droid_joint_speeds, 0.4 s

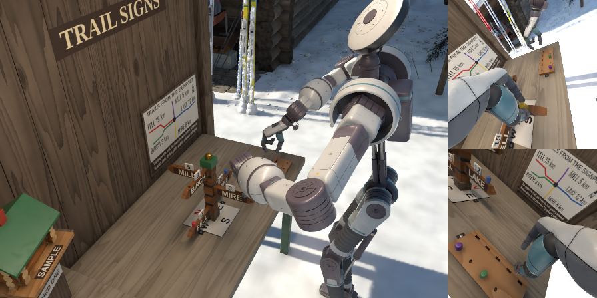R joints 59 62 -85 132 20 -61 68, 477 -158 135, 0 1 -100, 96 29 0, 22, tips 22 29 153, 22 88 155, 9 54 93. L joints 38 86 -53 129 84 -36 -23, 435 303 220, 3 -1 -100, -51 86 -2, 8, tips 22 -38 153, 24 -78 155, 9 -56 78. Torso joints 552. Base. Camera -112 1559 1347, 38 -74 -56, -90 -43 -3

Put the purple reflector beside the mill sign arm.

[-0.23, -0.58, -0.05, 0.03, -0.42, -0.80, 0.54, 0.82, 0.000, 0.000, 0.000, 0.000, 0.000, 0.000, 0.000, 0.000, 0.000, 0.07, 0.08, 0.06, 0.07, 0.11, -0.06, 0.01, 0.82, -0.001, 0.014, 0.000, -0.004, -0.013, -0.001, 0.000, -0.001, 0.021, -0.001, 0.000, 0.000, 0.000]
